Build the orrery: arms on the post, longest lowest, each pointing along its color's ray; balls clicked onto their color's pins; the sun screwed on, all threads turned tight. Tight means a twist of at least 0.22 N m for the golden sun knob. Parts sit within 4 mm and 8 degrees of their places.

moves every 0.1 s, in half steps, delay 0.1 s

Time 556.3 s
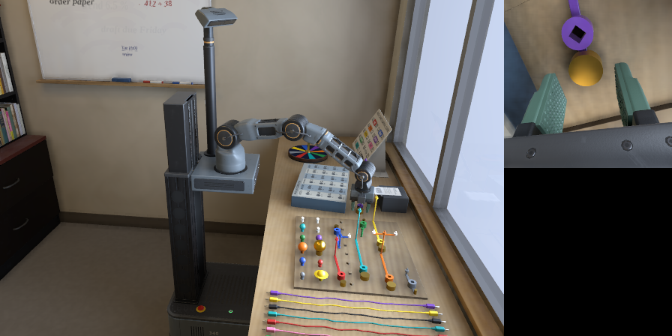C524 R621719634506598519596500471051e548631653

R500518500
R500506500
hold
R500498500500500500460
R500498500500500500460
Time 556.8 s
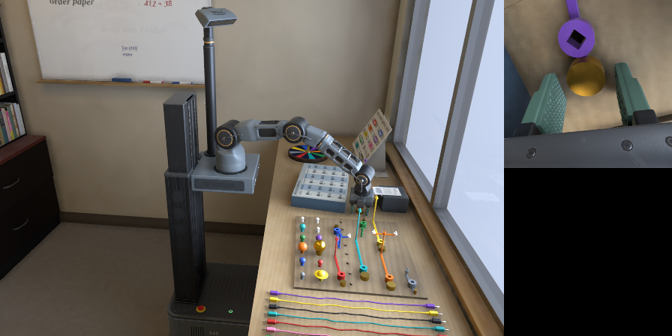C524 R621723634506598519596500471051e549634653

R500500500500500500460
R500500500500500500460
R500500500500500500460
hold
hold
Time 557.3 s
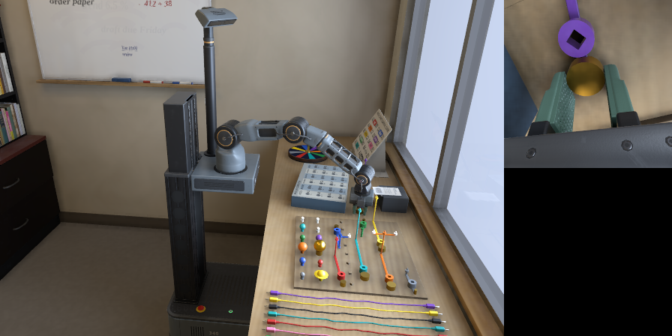C524 R621723634506598519596500471032e549633653

hold
R500482500
R500462500
R498432504
R493410514
R484396537
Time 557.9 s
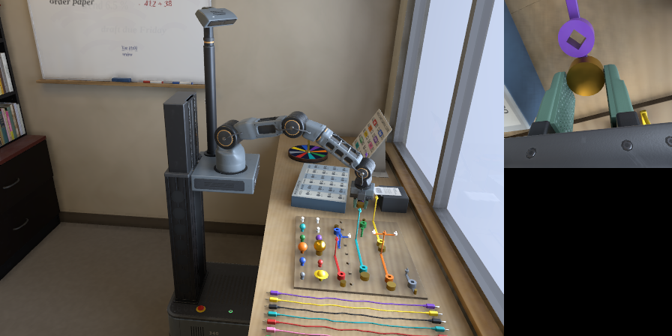C524 R621713634506598519596500470032e548628653

R474392562500502500500
R463408586500506500500
R458428601501508502500
R454448613501510502500
R452460619501510502500
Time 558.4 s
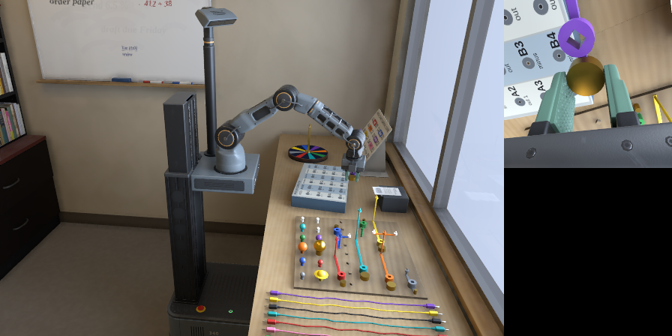C524 R613689654507598518594500466032e538602664

R450470624501512502500
R451476625501512502500
R454480625500510500500
R458480627500510500500
R462480629503512500500
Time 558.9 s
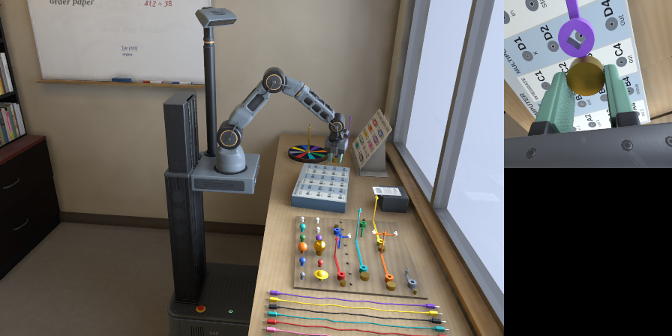C524 R600682687509598517590500456032e526587679

R468480626503512500500
R472480631503512500500
R475480631500512500500
R482478633500512500500
R486476632502510499500
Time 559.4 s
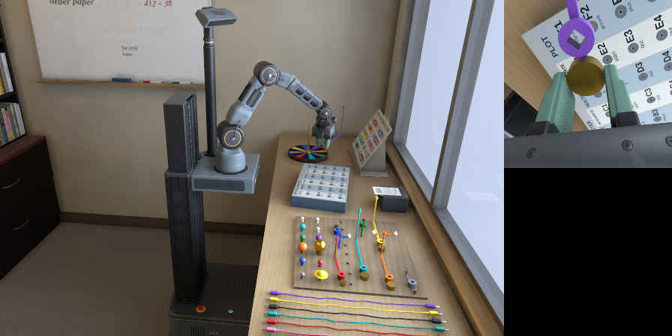C524 R592677722510598515584500446032e518582692

R487478634503510500500
R491480631503510500500
R493480631503510500500
R494480629502508499500
R493482621502506499500
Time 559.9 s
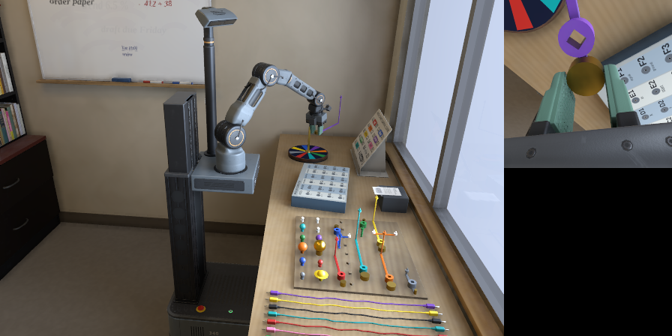C524 R589671757512598515579500438032e518586706

R494486607502504499500
R496492579
R499496551
R499498524
hold
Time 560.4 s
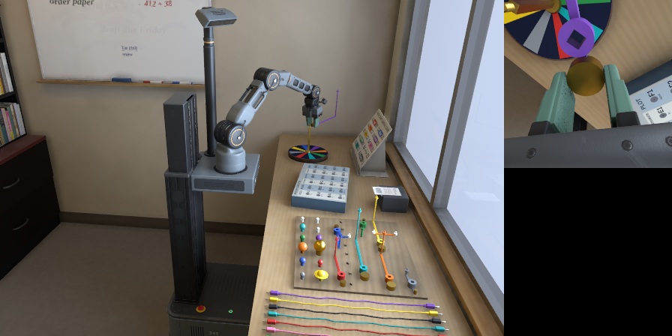C524 R587669779512598515577500437032e520593718

hold
hold
hold
R495498510
R490498522
R481498537
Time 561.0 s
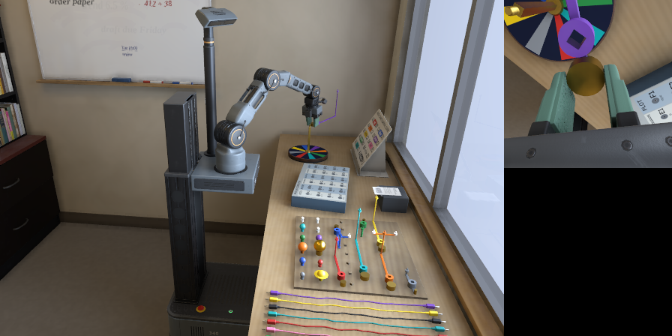C524 R587669780512598515577500437032e520594719

R476500546
R476502549503500500500
R478506548
R484510534
R491516518
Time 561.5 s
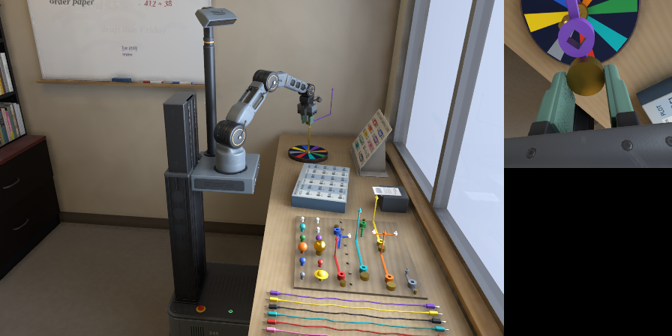C524 R581670792512598516577501437032e519597725

R496522508
R498526501
R500524500
R502518499
R500510500
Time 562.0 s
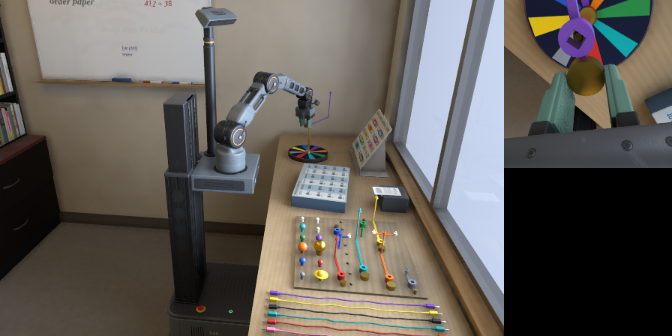C524 R580676794512598516577501437032e519600727

R499506498
R499506498
R500508500
R500506500
R500504500
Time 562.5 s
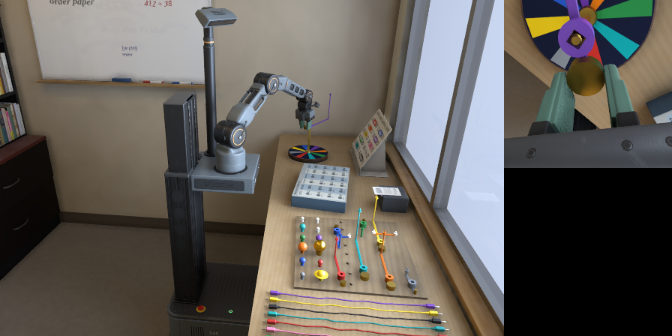C524 R580678794512598516577501437032e520600727

R500502500
hold
hold
R500516500
R500538500
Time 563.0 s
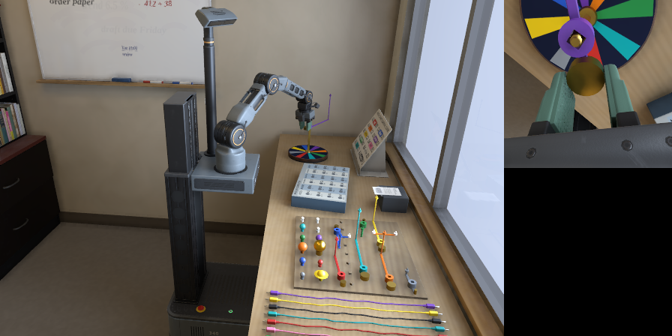C524 R580679794512598516577501437032e520601728

R502566499
R502584499
R500596500
R501596502
R500584500
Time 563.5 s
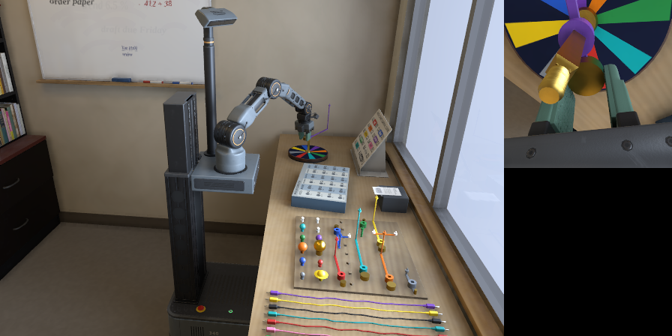C524 R580697794512598516577501437032e523608731

R500566500
R501544502
R500526500
hold
R500502500
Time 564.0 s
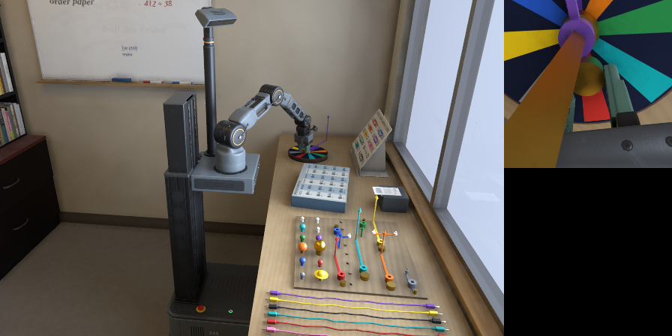C524 R580714794512598516577501437032e526616735

hold
hold
R501500502500500500513
hold
hold
hold
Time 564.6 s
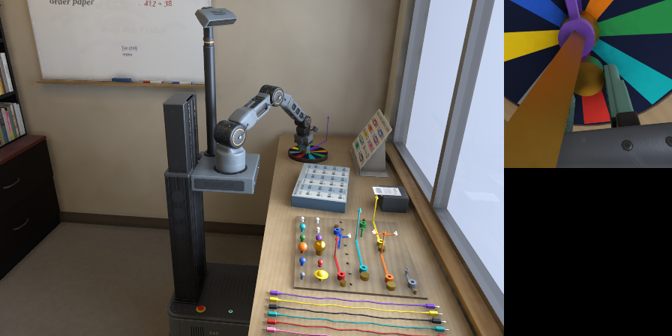C524 R580714794512598516577501437036e526617735

hold
hold
R499490498
R499474498
R502448499
R502422499
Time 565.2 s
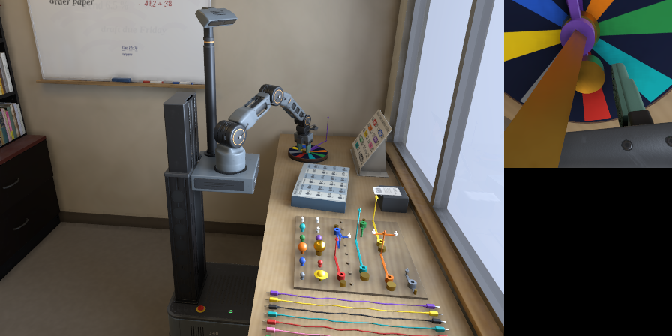C524 R580712794512598516577501437045e526615734

R499414498
R499424498
R498444494
R500466484
R499476462500502500500
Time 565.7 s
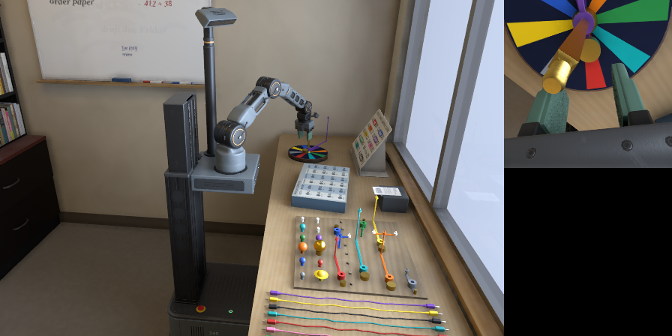C524 R580692794512598516577501437045e522605730

R496476433498506501500
R492470404498514504500
R490464383498524507500
R489460373496532511500
R488460366495536512500
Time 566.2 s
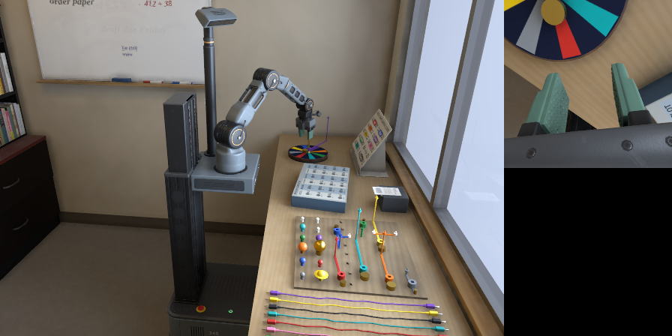C524 R578685774511598514570502429045e518592718

R490462367493538511500
R488462366493540511500
R488462366495538510500
R489460363494538508500
R488462366492538509500
